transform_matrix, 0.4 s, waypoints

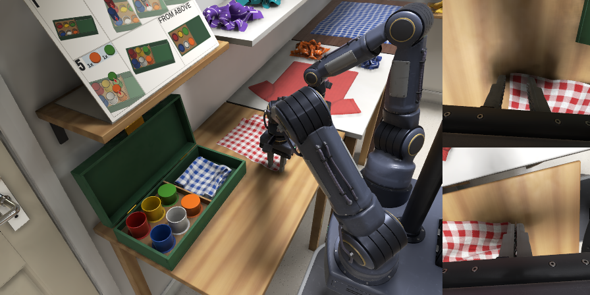R 349 -274 36, -1 0 -100, -99 17 1, 2. L 395 -43 19, 4 0 -100, 99 -11 4, 32. Base. Camera 93 744 802, 42 -65 -64, -87 -49 -8
right matrix: -0.165 -0.986 -0.011 0.349 -0.986 0.165 0.001 -0.274 0.001 0.011 -1.000 0.036; gripper: 0.002
left matrix: 0.113 0.993 0.037 0.395 0.994 -0.113 -0.003 -0.043 0.001 0.037 -0.999 0.019; gripper: 0.032
base: 0.000 0.000 0.000

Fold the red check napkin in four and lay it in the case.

right matrix: -0.166 -0.986 -0.011 0.349 -0.986 0.166 0.001 -0.274 0.001 0.011 -1.000 0.036; gripper: 0.001
left matrix: 0.113 0.993 0.037 0.395 0.994 -0.113 -0.003 -0.043 0.001 0.037 -0.999 0.010
